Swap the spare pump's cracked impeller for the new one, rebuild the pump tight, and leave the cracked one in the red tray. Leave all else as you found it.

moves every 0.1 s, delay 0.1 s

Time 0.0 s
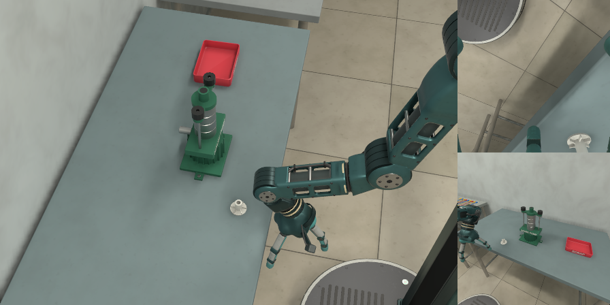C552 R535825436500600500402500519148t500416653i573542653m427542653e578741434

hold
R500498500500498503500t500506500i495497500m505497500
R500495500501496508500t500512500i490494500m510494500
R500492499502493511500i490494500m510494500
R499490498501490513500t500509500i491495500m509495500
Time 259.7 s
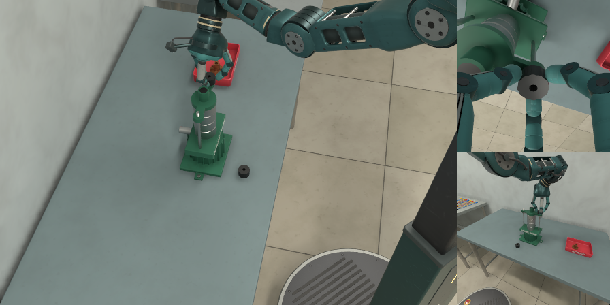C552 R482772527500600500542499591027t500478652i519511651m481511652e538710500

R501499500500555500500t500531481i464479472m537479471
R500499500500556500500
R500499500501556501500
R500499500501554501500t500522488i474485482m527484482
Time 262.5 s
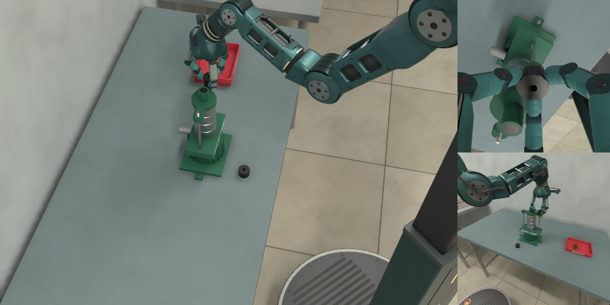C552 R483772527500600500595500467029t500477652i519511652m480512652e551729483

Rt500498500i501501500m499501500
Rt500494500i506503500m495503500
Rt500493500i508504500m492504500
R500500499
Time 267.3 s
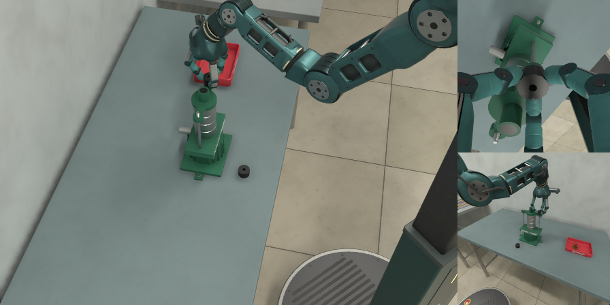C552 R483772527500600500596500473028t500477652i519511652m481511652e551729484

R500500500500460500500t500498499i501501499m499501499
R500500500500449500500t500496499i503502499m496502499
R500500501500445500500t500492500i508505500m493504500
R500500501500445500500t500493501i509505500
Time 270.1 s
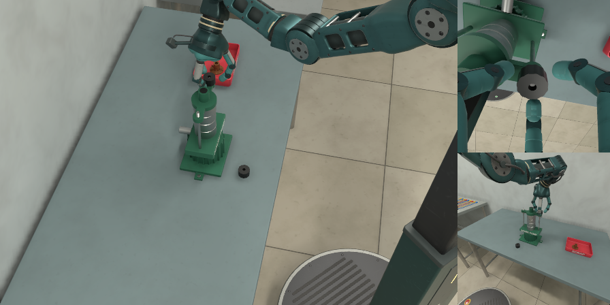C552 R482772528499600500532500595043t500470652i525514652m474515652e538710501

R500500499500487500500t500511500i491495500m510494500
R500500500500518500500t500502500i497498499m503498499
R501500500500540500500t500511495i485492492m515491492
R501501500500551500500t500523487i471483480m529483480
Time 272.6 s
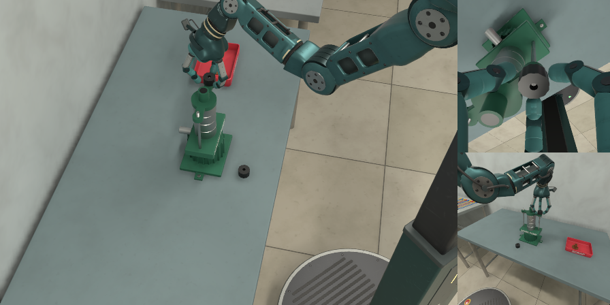C552 R482772527500600501593500537045t500469652i526515651m474515652e547723492

R500500501499444500500t500500501
R500499501500445500500i500500501m501500501
R499499500500453500500t500506500i495497500m506497500
R499499499500463500500t500511500i490494500m510494500
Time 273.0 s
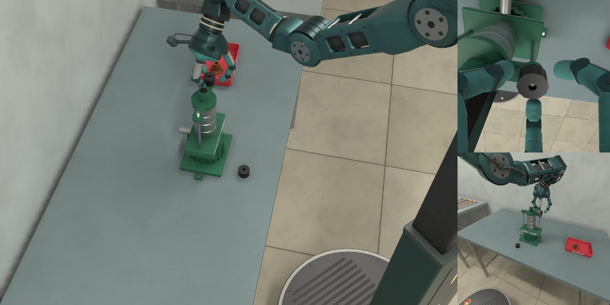C552 R483772528500600500537500593047t500468653i528516652m473516653e537709501

R500500498500490500500t500512500i490494500m511494500
R500500499500519500500t500505500i491495500m505497500
R501501500500540500500t500499500i496498500m500500499
R501501501500551500500t500510495i488493494m514492493
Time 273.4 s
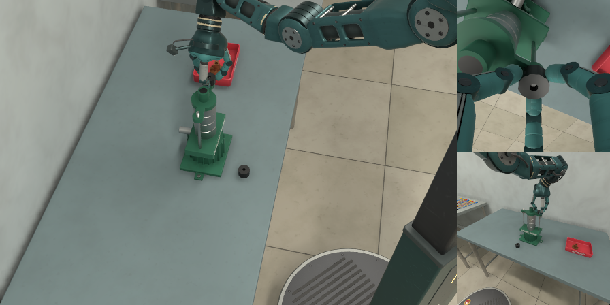C552 R482772527500600501536500593029t500477653i519511653m480512654e540713499

R500501500500555500500t500523489i476486484m527484483
R500500500500556500500t500533481i465480472m537479472
R500499499500557501500t500534479i464479470m537478470
R500499500501557501500
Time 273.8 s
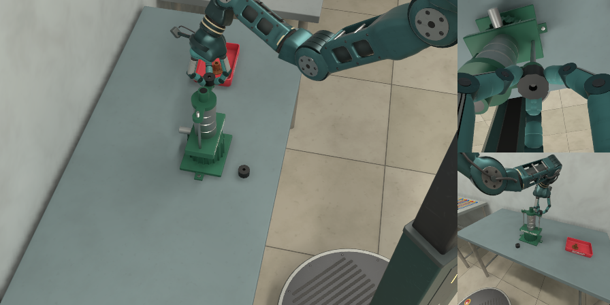C552 R482772527501600500592499538025t500479652i518510652m482510652e549725490

R500499500501551501500t500532480
R500499500500543500500m537478470
R500499500500528500500
hold
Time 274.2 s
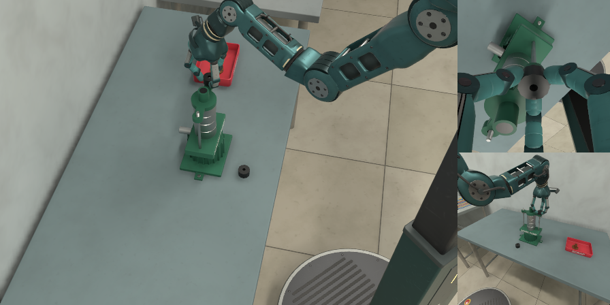C552 R482772527500600500598500478025t500479652i518510651m482510652e551729484

R500499500500506500500
hold
hold
Rm539477469
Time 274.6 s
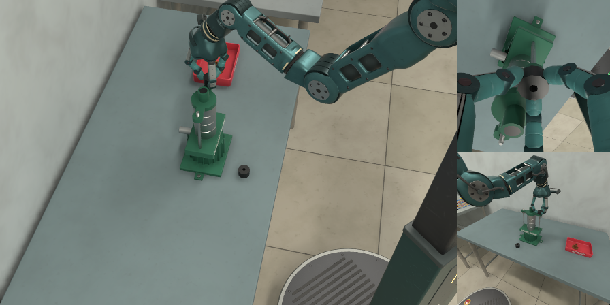C552 R482772528500600500595500469025t500479652i517510651m481511652e551729484

hold
Rt500520490i476486485m526484484
R500499499501501500500t500504498i495497498m505497498
Rt500499500i501500500m499500500
Rt500498500i501501500
Rt500499500i502501500m499500500
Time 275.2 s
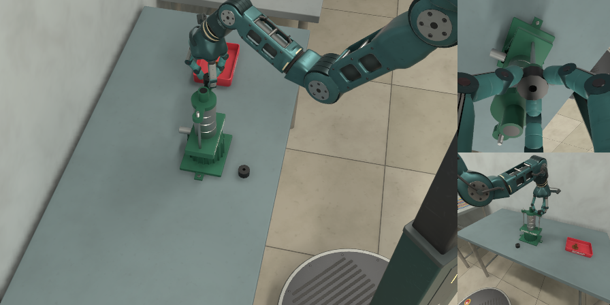C552 R482772528500600501595500469029t500477652i519511652m479512653e551729484

R500500499500501500500t500498500i501501500m499501500
Rt500493500i506504500m493504500
Ri506504500m495503500
R502496499500499500500
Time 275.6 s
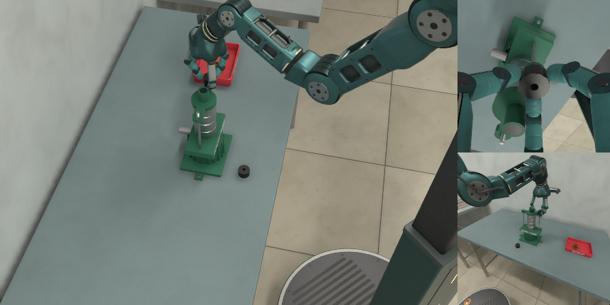C552 R482772527500600500595500468038t500473652i523513652m476514653e551729483

R503490497500496500500t500497500i504502500m497501499
R510487488500492500500
R519487474500488500500
R527494464500486500500
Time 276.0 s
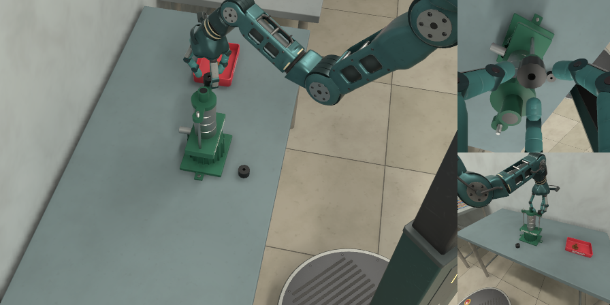C552 R485768524500600501597500476047t500469652i527516652m473516652e554732481

R531503460500485500500
R531514460499485499500
R528522463499486499500
R525531467499486499500
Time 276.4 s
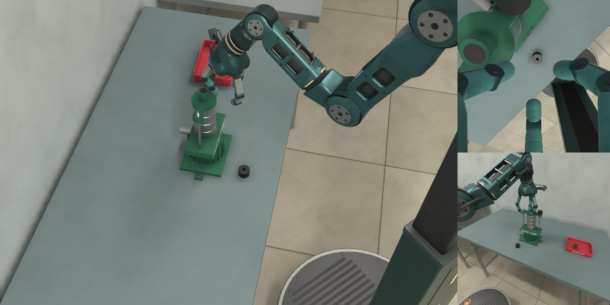C552 R498770507500600501600500498047t500468652i528516652m472516652e568740470

R521538473499485500500
R516544480500485500500
R511548486500485500500
R507551490500485500500
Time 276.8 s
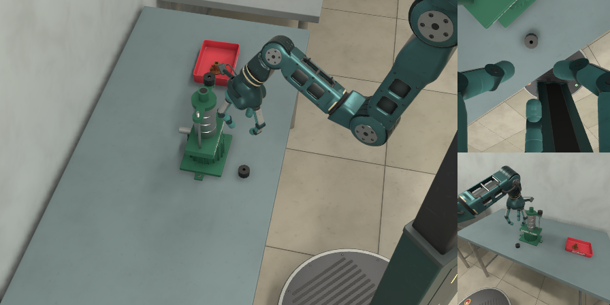C552 R506785497500600501598500518047t500468652i528516652m472516652e577742464

R504552494499486500500
R502551497499486500500
R501548500500487500500
R500539500501489501500
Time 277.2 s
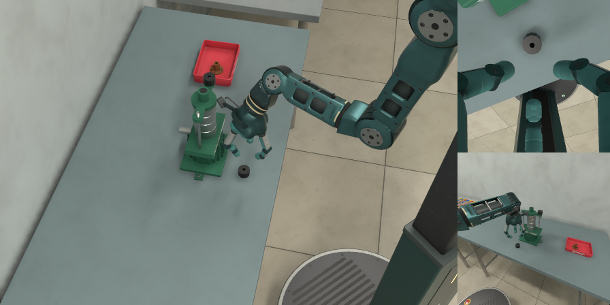C552 R508810493500600500591500541047t500468652i528516652m472516652e577742464

R500527500500492501500
R500514500500487500500
R501505500500476500500
R500501500500464500500
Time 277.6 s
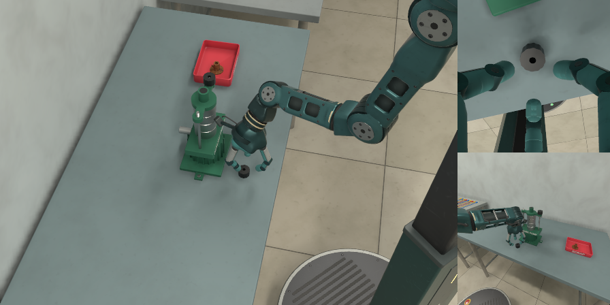C552 R508820493500600500581500558047t500468652i528516652m472516652e573741467

R500500501500454500500
R499499501500449500500
R499499500500448500500
R500500500500448500500
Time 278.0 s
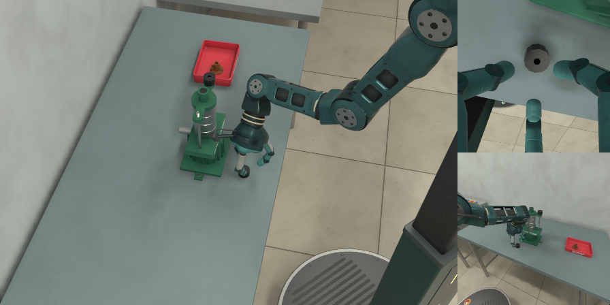C552 R508820494499600501526500597047t500468652i528516652m472516652e561736475

R500500500500448499500
R499499500500448499500
R499499500500448500500
R500500499500448500500
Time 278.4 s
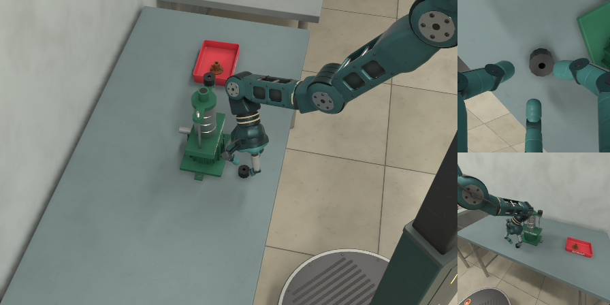C552 R509820494500600500450499586047t500468652i528516652m472516652e548729479

R500500499500448499500
R499499500500448499500
R499499500500448500500
R500500499500448500500
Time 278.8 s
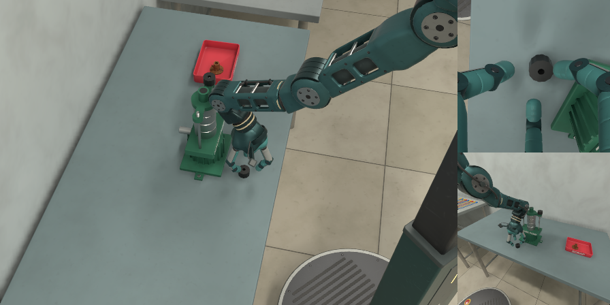C552 R508820494500600500403500526047t500468652i528516652m472516652e542727475

R501500499500448500500
R501500500500448500500
R501500500501448500500
R500500500501448500500
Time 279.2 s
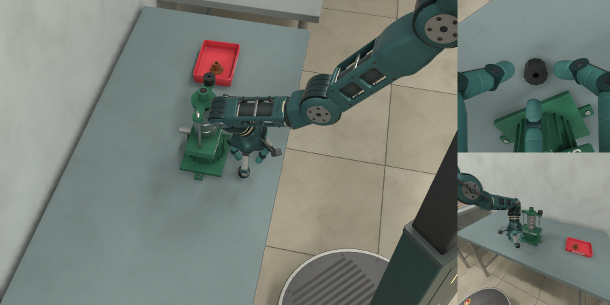C552 R508820494500600499409500459047t500468652i528516652m472516652e548732469

R500500499500448500500
R501500499500453500500
R501500500500460500500
R499502501500472500500
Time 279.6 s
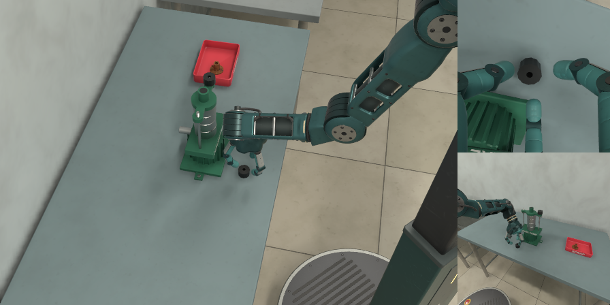C552 R508820493501600500469500405047t500468652i528516652m472516652e564740462

R497504502500484501500
R495506502500491501500
R495506502500493500500
R496504502500495500500
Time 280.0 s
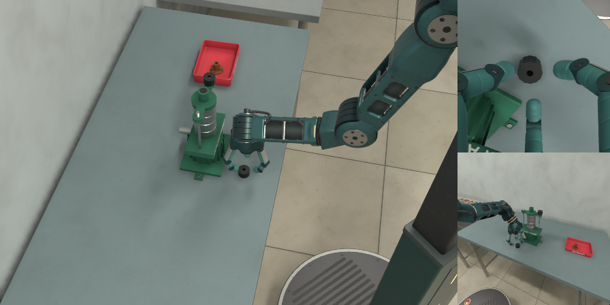C552 R507822494501600500493500400047t500468652i528516652m472516652e565740462

hold
hold
R500501500
R500504500
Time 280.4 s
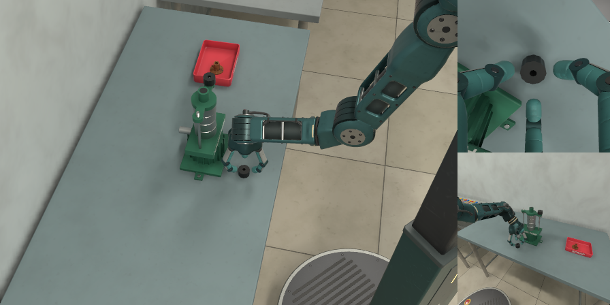C552 R506823495501600500497500400047t500468652i528516652m472516652e564740462

R499508500
R499513500
R500516500t500502500i498499500m501499500
R500513501501499501500t500503500i497498500m503498500
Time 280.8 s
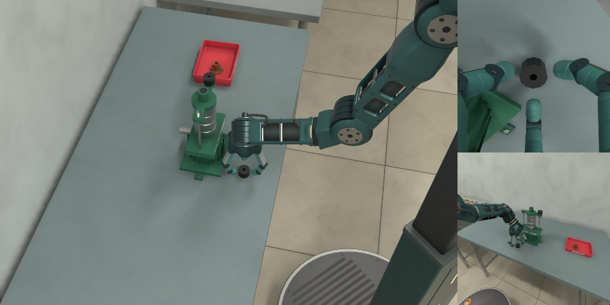C552 R506826495500600500496500400047t500468652i528516652m472516652e562739462

R500508501
R500504500500500500500t500507498i490494497m509495497
Rt500501500i499499500m501500500
Rt500505499i493496498m507496498
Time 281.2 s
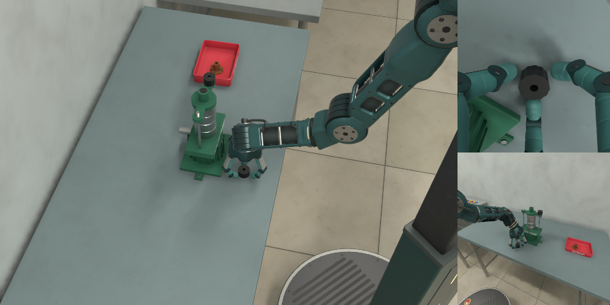C552 R506830495500600500497500400039t500472652i524514652m476514652e560738463

Rt500512496i486492494m514492494
R501501500t500502501i498499501m501499501
Rt500498501i501501501
Rt500510496i486492493m513492494
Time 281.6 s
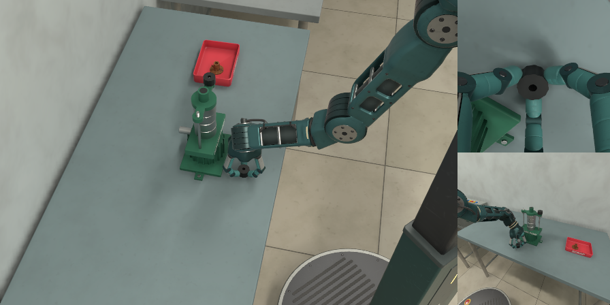C552 R506830495500600500497500400029t500477651i519511651m480511651e560738463

R500501500t500523488i471483480m529483481
Rt500530482i465480472m535480472
Rt500528483i467481473m534481473
Ri467481474m533481474
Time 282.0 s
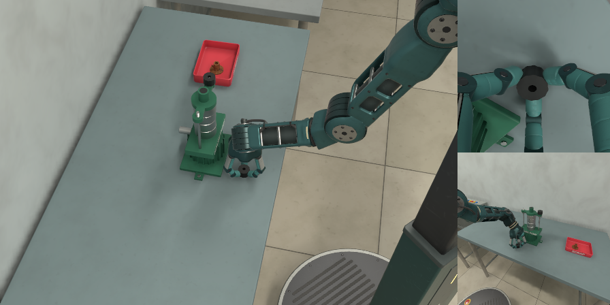C552 R506831495500600500497500400024t500479650i517510650m482510650e560738463

Rt500527484
hold
hold
R500492500500497500500
R500482500500494500500
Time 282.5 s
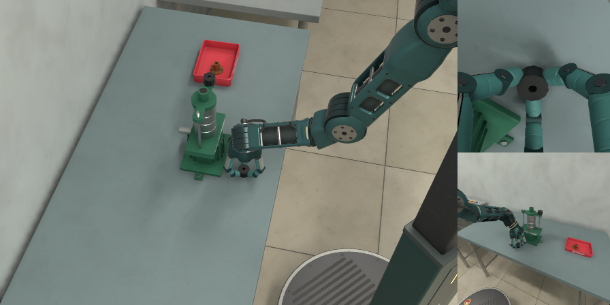C552 R506830495500600500498500400024t500479650i517510650m482510650e561739463

R501469500500489500500
R501457500500485500500
R501451500500482500500
R499450500500481500500
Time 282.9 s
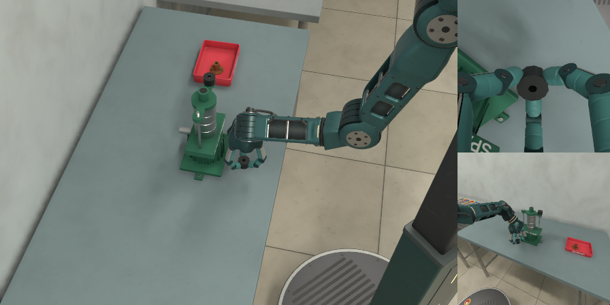C552 R506818495500600500512500401024t500479650i517510650m482510650e569741461

R497450500500481500500
R496450500500482499500
R494451501500482499500
R491452501499481500500
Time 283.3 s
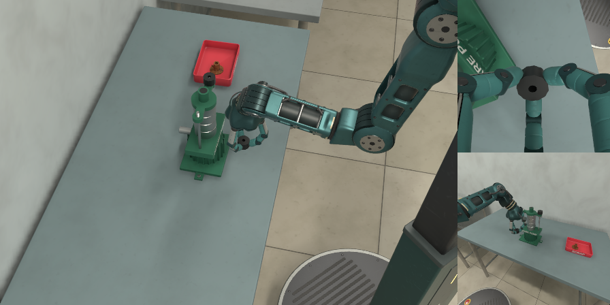C552 R505793495500600501542501409024t500479650i517510650m482510650e575742460

R485454502499481500500
R479457503500481500500
R471464504500482500500
R464472504500482499500
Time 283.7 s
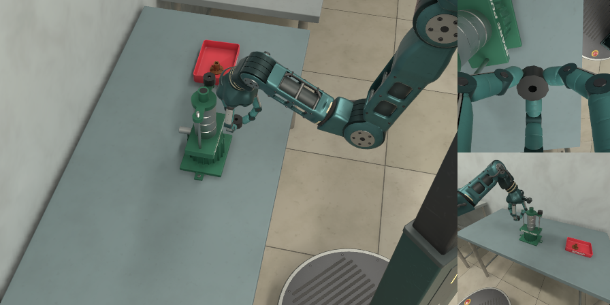C552 R497774496499600500566501425024t500479650i517510650m482510650e565740463

R458480504500482499500
R458487504500483500500
R467494504500487501500
R479498503500492501500
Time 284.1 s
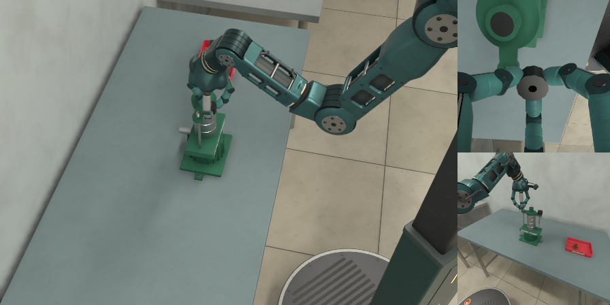C552 R480766497500600500583500444024t500479650i517510650m482510650e551734468

R490499501500496501500
hold
hold
hold
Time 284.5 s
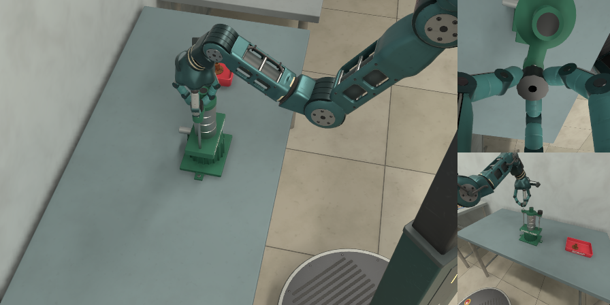C552 R476766498500600500586500449024t500479650i517510650m482510650e549733469

hold
R501505500
R502509500
R501511500
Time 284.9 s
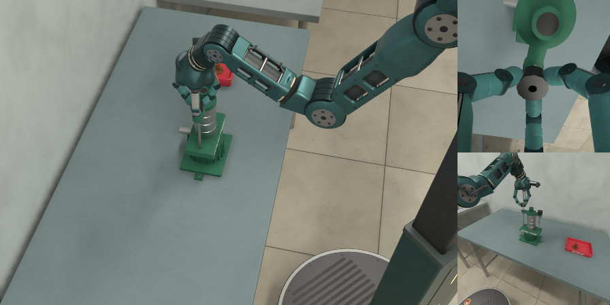C552 R476767498500600500586501449024t500479650i517510650m482510650e550733469

R500509500
R500508500
R500508500
hold
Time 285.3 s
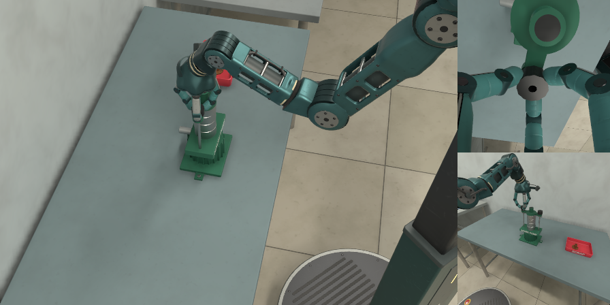C552 R476771498500600500586501449024t500479650i517510650m482510650e551734468

hold
hold
R501499500
R501494500
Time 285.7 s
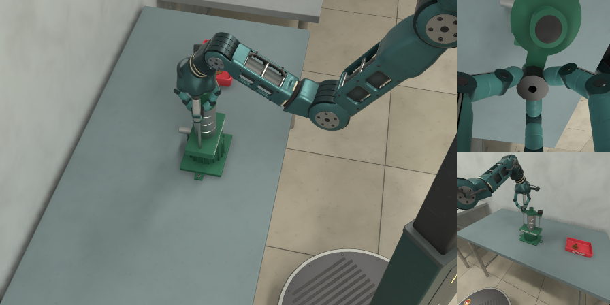C552 R476771498499600500586501449024t500479650i517510650m482510650e551734468

R501490500
R501486500500500500500
R501486500
R502490499
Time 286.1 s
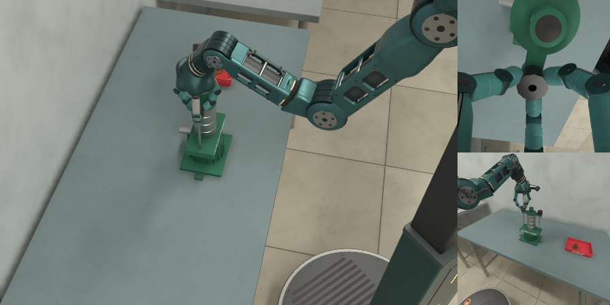C552 R476768498500600500586500449024t500479650i517510650m482510650e550733469

hold
hold
hold
hold
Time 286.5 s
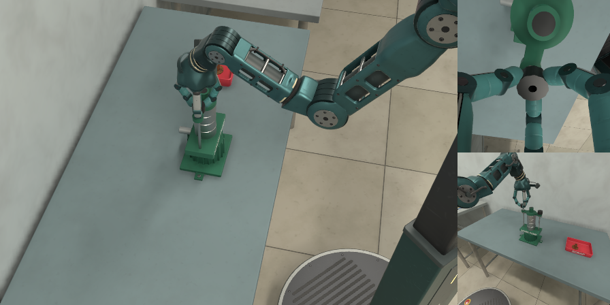C552 R476767498500600500586500449024t500479650i517510650m482510650e550733469

R500500500
hold
hold
hold
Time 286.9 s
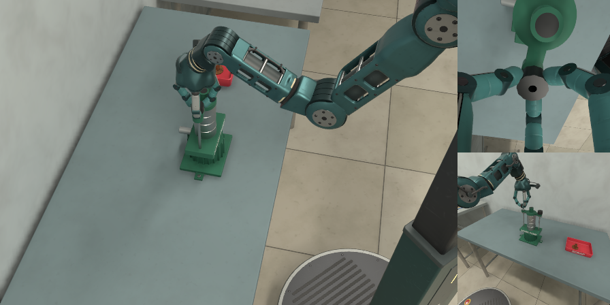C552 R476767498500600500586500449024t500479650i517510650m482510650e550733469

hold
R499503500
R500506500
R501507500
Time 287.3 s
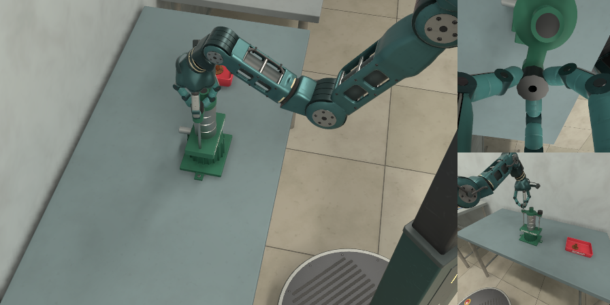C552 R476768498500600500586500449024t500479650i517510650m482510650e550733469

R501507500
R500507500
R500507500
hold
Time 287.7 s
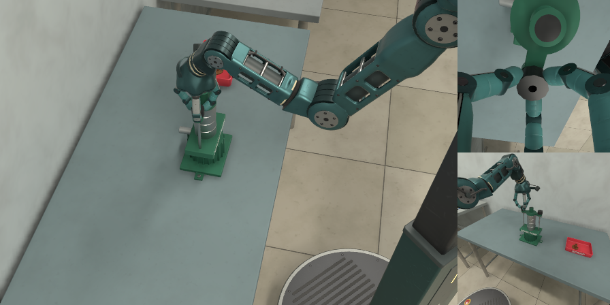C552 R476771498500600500586500449024t500479650i517510650m482510650e551734468

R500503500
hold
hold
R500499500
R500494500
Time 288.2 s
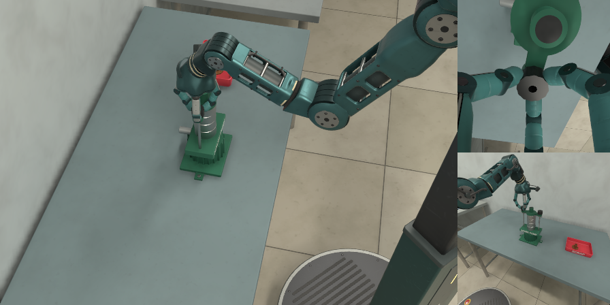C552 R476771498500600500586500449024t500479650i517510650m482510650e551734468

R500490500
R500486500
R500486500
hold
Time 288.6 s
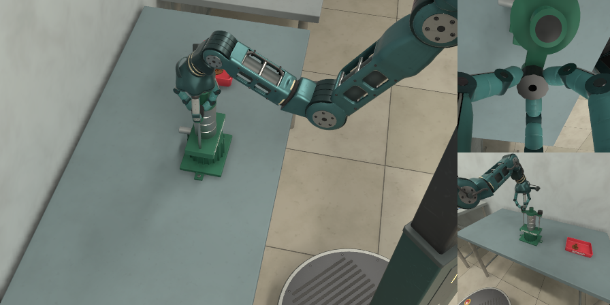C552 R475768498500600500586500449024t500479650i517510650m482510650e550733469

hold
hold
hold
hold
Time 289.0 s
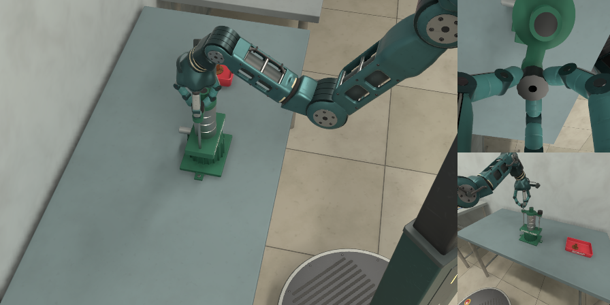C552 R476767498500600500586500449024t500479650i517510650m482510650e550733469

R500503500
R500505500
R500507500
R499508500
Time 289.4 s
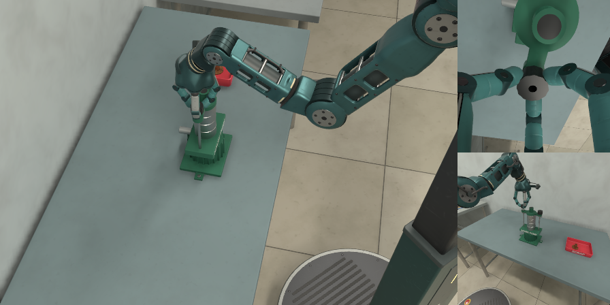C552 R476768498500600500586500449024t500479650i517510650m482510650e550733469

R499508500
R499507500
R498504501
hold
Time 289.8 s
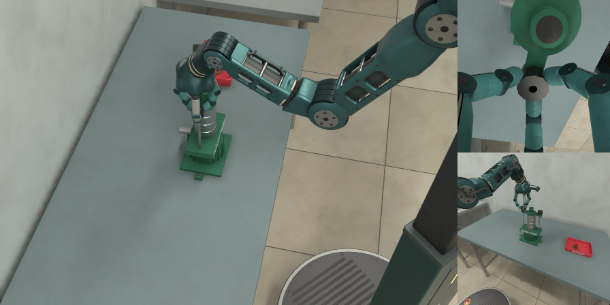C552 R476771498500600500586500449024t500479650i517510650m482510650e550733468

hold
R498503501500509500500
R498503501500520500500
R498504501500531500500
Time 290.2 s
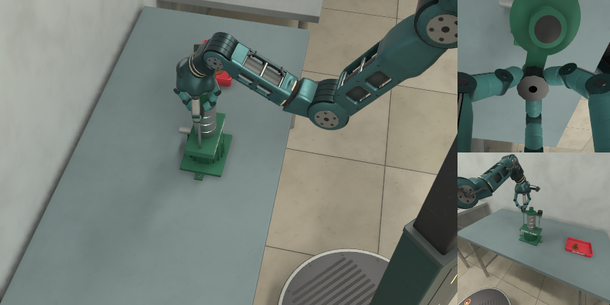C552 R476771498500600500583500445024t500479650i517510650m482510650e550733468

R499504501499539500500
R499504501499543500500
R498504501500544499500
R498504501500544499500
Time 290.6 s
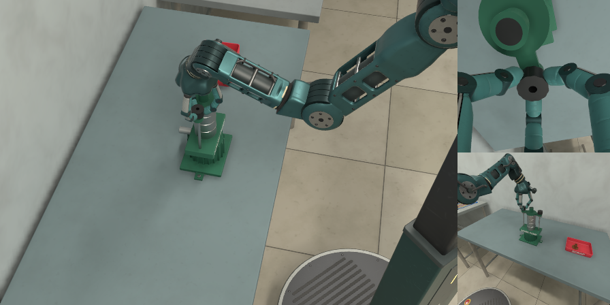C552 R476771498499600499544500410024t500479650i517510650m482510650e545731467

R499504501500544499500
R499504501500544499500
R499504502500542499500t500521489i474485482m526485482
R499503502500535500500t500507497i490494496m510494496
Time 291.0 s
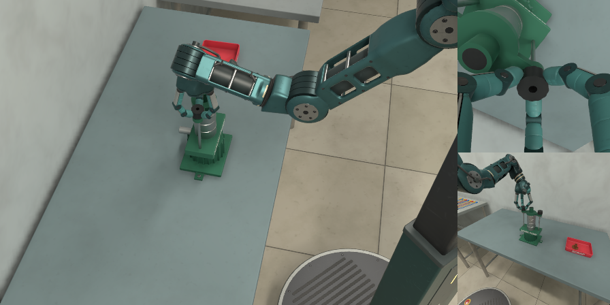C552 R476771498500600500473500404024t500479650i517510650m482510650e534722467

R499503502500524500500t500499500i500500501m500500501
R499503501500503499500t500499500i501500500m499501500
R500503501500482499500t500499500i501500500m499501500
R500503500500463500500t500498500i501501500m498501500
